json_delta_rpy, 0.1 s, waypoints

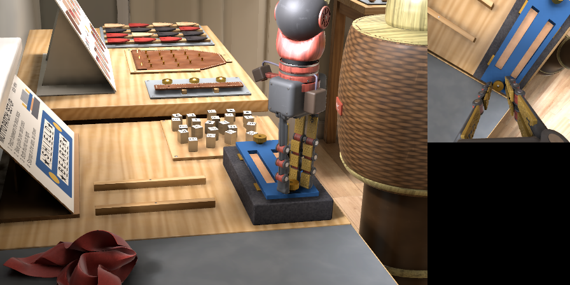R 365 453 67, 0 -1 -100, -72 -70 0, 33. Camera 527 1555 555, -2 -93 -36, -100 2 1

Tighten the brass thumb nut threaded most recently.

{"arm": {"position": {"x": 0.0, "y": 0.6, "z": -0.1}, "rotation": {"roll": 0.0, "pitch": 0.2, "yaw": 48.8}}}
